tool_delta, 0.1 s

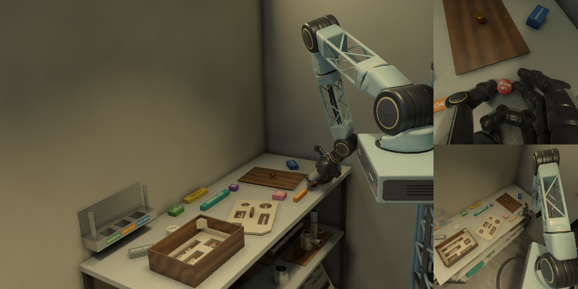R 390 812 1874, -35 77 53, 81 -3 59, 29, tips 0 -30 176, 30 32 179, 0 23 179, -30 -25 119. Camera 838, -2 31 95, 100 6 0

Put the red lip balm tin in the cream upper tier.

R504500495500500500485t500505499i500500500m500495498r500500501
